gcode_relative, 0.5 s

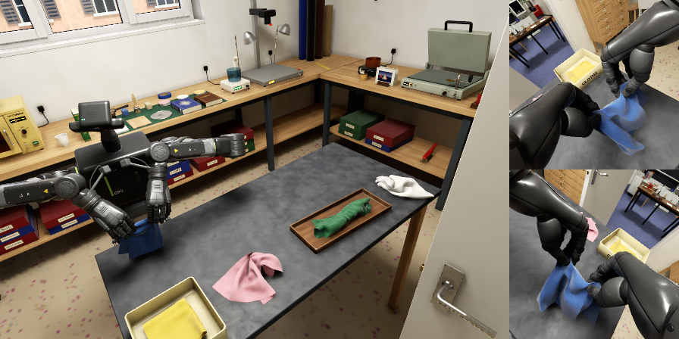R 435 -50 152, -11 25 -96, 91 42 1, 0, tips 16 45 122, 21 58 127, 4 52 125, -12 56 120, -28 49 109. L 430 28 152, -6 -25 -97, -97 25 0, 0, tips 18 -48 121, 21 -60 128, 4 -51 125, -12 -58 120, -28 -49 109. Base. Camera 1299 -34 823, -74 40 -54, 52 85 -8

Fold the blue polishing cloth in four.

T1 G91 G1 X25.2 Y2.8 Z-24.7 A-0.5 B3.4 C-0.1 S0.4
T2 G91 G1 X25.1 Y2.5 Z-23.9 A-0.4 B3.2 C-0.1 S0.0
